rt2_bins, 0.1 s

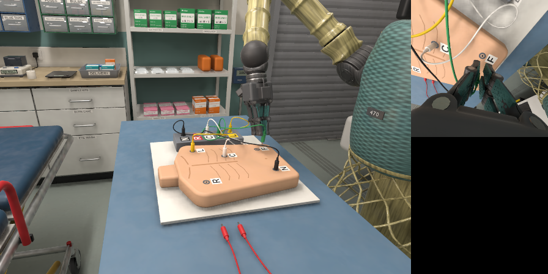R 579 -79 127, -1 33 -94, -100 -4 0, 11. Base. Camera 1009 590 435, -32 -86 -40, -94 33 3

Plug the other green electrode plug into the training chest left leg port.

0 128 127 127 128 128 128 255 128 128 128
